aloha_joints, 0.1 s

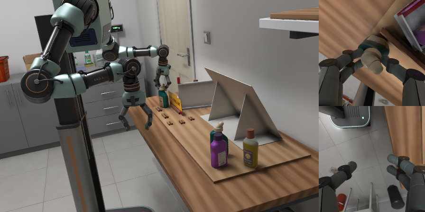R joints -36 37 139 29 -96 27, 234 -300 215, 0 0 -100, 100 0 0, 57, tips 0 -37 145, 12 36 146, -12 36 146. L joints -9 37 99 32 -96 147, 346 442 146, -12 10 -99, 77 -62 -16, 30, tips 0 25 146, 12 -23 147, -12 -22 147. Torso joints 917. Base. Camera 344 -1364 667, -2 94 -34, 99 -2 -10
[-0.158, 0.649, 1.735, 0.550, -1.676, 2.563, 0.24, 0.000, 0.025, 0.146, 0.012, -0.023, 0.147, -0.012, -0.022, 0.147, -0.630, 0.654, 2.429, 0.513, -1.668, 0.477, 0.45, 0.000, -0.037, 0.145, 0.012, 0.036, 0.146, -0.012, 0.036, 0.146, 0.917, 0.000, 0.000, 0.000]

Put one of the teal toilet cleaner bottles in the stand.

[-0.159, 0.652, 1.736, 0.553, -1.676, 2.564, 0.11, 0.000, 0.006, 0.139, 0.012, -0.010, 0.142, -0.012, -0.009, 0.142, -0.631, 0.654, 2.430, 0.512, -1.668, 0.478, 0.45, 0.000, -0.038, 0.145, 0.012, 0.037, 0.146, -0.012, 0.037, 0.146, 0.918, 0.000, 0.000, 0.000]
